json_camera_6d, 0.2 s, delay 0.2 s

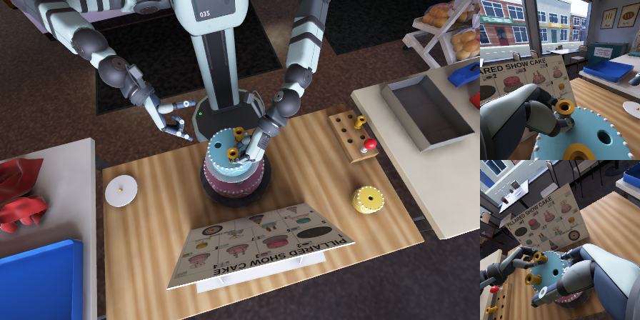R -131 -103 583, 95 4 30, -10 97 20, 56, tips 17 -7 105, 13 87 105, 5 36 67, -9 34 57. L -18 -10 626, -71 29 64, 2 -90 43, 8, tips 13 -23 104, 13 -51 106, 6 -37 54, -8 -36 48. Base. Camera 799, -5 -40 -91
{"right": {"position": [-0.131, -0.103, 0.583], "rotation": [0.289, 0.226, -0.930, -0.104, 0.973, 0.204], "gripper": 0.056, "thumb": [0.017, -0.007, 0.105], "index": [0.013, 0.087, 0.105], "middle": [0.005, 0.036, 0.067], "ring": [-0.009, 0.034, 0.057]}, "left": {"position": [-0.018, -0.010, 0.626], "rotation": [-0.701, -0.321, -0.637, 0.018, -0.901, 0.433], "gripper": 0.008, "thumb": [0.013, -0.023, 0.104], "index": [0.013, -0.051, 0.106], "middle": [0.006, -0.037, 0.054], "ring": [-0.008, -0.036, 0.048]}, "base": [0.000, 0.000, 0.000]}

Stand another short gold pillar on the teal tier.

{"right": {"position": [-0.131, -0.103, 0.583], "rotation": [0.289, 0.227, -0.930, -0.104, 0.973, 0.205], "gripper": 0.059, "thumb": [0.013, -0.011, 0.103], "index": [0.012, 0.089, 0.104], "middle": [0.006, 0.036, 0.063], "ring": [-0.009, 0.034, 0.055]}, "left": {"position": [-0.019, -0.011, 0.627], "rotation": [-0.701, -0.320, -0.637, 0.018, -0.901, 0.432], "gripper": 0.010, "thumb": [0.013, -0.022, 0.104], "index": [0.013, -0.052, 0.106], "middle": [0.006, -0.037, 0.054], "ring": [-0.008, -0.036, 0.048]}, "base": [0.000, 0.000, 0.000]}
